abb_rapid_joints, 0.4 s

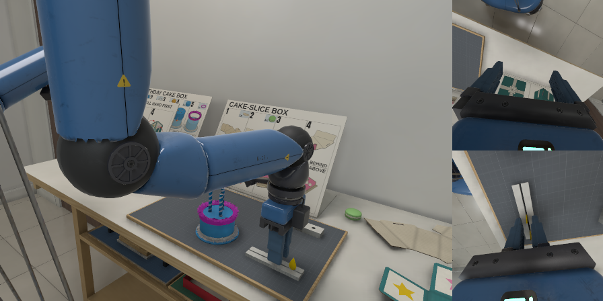R joints 25 -7 95 0 -88 78, 358 -346 43, 0 0 -100, 98 -22 0, 19. L joints -1 -5 119 0 -114 1, 393 211 187, 0 0 -100, 0 100 0, 94. Torso joints 816. Base. Camera -149 -434 413, 88 37 -30, 40 -92 4
T_ROB_R: MoveAbsJ [25.1,-7.2,95.1,0.0,-88.0,77.5], vmax, fine, tool0;
T_ROB_R: g_MoveTo 19.0;
T_ROB_L: MoveAbsJ [-0.9,-4.7,118.7,0.0,-113.9,0.7], vmax, fine, tool0;
T_ROB_L: g_MoveTo 94.0;
Set_torso [815.6];
Set_base [0.0,0.0,0.0];

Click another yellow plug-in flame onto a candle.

T_ROB_R: MoveAbsJ [25.0,-7.3,94.9,-0.1,-87.5,77.2], vmax, fine, tool0;
T_ROB_R: g_MoveTo 12.0;
Set_base [0.1,0.0,0.0];
